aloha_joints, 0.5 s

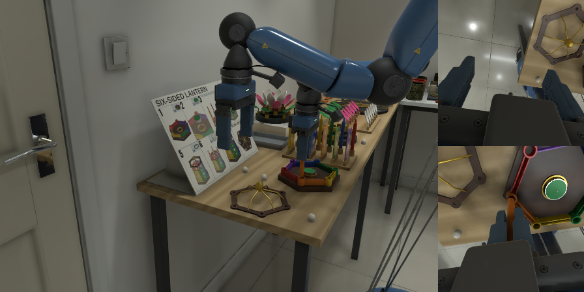R joints -47 21 69 0 -90 47, 411 138 113, 0 0 -100, 0 -100 0, 11. L joints 27 18 97 0 -114 -27, 483 418 235, 0 0 -100, 0 -100 0, 94. Torso joints 832. Base. Camera 126 1092 489, 48 -81 -34, -86 -51 0
[0.465, 0.309, 1.686, 0.000, -1.994, -0.465, 1.00, -0.820, 0.370, 1.208, -0.004, -1.576, 0.820, 0.12, 0.832, 0.000, 0.000, 0.000]

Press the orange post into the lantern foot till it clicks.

[0.464, 0.309, 1.685, 0.000, -1.994, -0.464, 1.00, -0.815, 0.374, 1.172, 0.002, -1.550, 0.815, 0.00, 0.832, 0.000, 0.000, 0.000]
